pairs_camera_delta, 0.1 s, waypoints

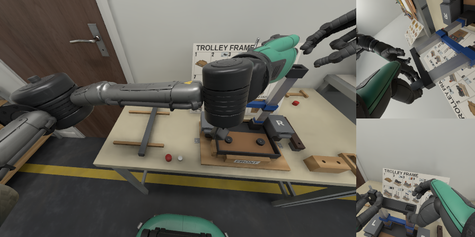R 310 -147 267, -54 39 74, 14 -83 54, 44, tips 15 17 124, 24 76 125, 6 76 125, -10 40 66, -21 39 59. L 176 -146 285, 9 -68 73, -100 -4 8, 19, tips 15 -31 125, 24 -64 125, 6 -64 125, -10 -43 56, -22 -42 51. Base. Head 5 35. Camera 1195, -2 -66 -75

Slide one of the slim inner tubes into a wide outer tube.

R: position x=+0 y=+1 z=+0 rotation rx=+0.7 ry=-0.4 rz=-0.4 grip=-1 thumb thumb_x=+0 thumb_y=+0 thumb_z=+0 index index_x=+0 index_y=-1 index_z=+0 middle middle_x=+0 middle_y=-1 middle_z=+0 ring ring_x=+0 ring_y=+0 ring_z=+0 little little_x=+0 little_y=+0 little_z=+0 | L: position x=+1 y=+0 z=+0 rotation rx=+0.5 ry=+0.3 rz=-0.3 grip=+1 thumb thumb_x=+0 thumb_y=+1 thumb_z=+0 index index_x=+0 index_y=-1 index_z=+0 middle middle_x=+0 middle_y=-1 middle_z=+0 ring ring_x=+0 ring_y=+0 ring_z=+0 little little_x=+0 little_y=+0 little_z=+0 | base forward=+0 left=+0 turn_left=+0.0
